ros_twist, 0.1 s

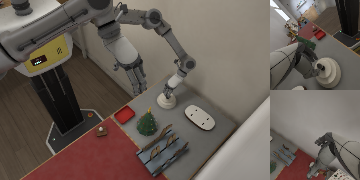R 612 106 650, 0 0 -100, 100 0 0, 104, tips 9 -10 133, 25 112 135, 7 113 135, -11 113 131. L 511 540 105, 1 0 -100, 1 100 0, 34, tips 15 -26 134, 25 -75 135, 6 -76 135, -11 -76 132. Base. Camera 928 -168 1111, -45 43 -78, 67 74 2

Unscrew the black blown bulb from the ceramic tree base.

right_twist: {linear: {x: 0.000, y: 0.000, z: 0.000}, angular: {x: 0.00, y: 0.00, z: 0.00}}
right_gripper: {position: 0.104}
right_thumb: {thumb_x: 0.000, thumb_y: 0.000, thumb_z: 0.000}
right_index: {index_x: 0.000, index_y: 0.000, index_z: 0.000}
right_middle: {middle_x: 0.000, middle_y: 0.000, middle_z: 0.000}
right_ring: {ring_x: 0.000, ring_y: 0.000, ring_z: 0.000}
left_twist: {linear: {x: 0.002, y: -0.008, z: 0.001}, angular: {x: -0.01, y: 0.00, z: -1.96}}
left_gripper: {position: 0.034}
left_thumb: {thumb_x: 0.000, thumb_y: 0.000, thumb_z: 0.000}
left_index: {index_x: 0.000, index_y: 0.000, index_z: 0.000}
left_middle: {middle_x: 0.000, middle_y: 0.000, middle_z: 0.000}
left_ring: {ring_x: 0.000, ring_y: 0.000, ring_z: 0.000}
cmd_vel: {linear: {x: 0.000, y: 0.000}, angular: {z: 0.00}}
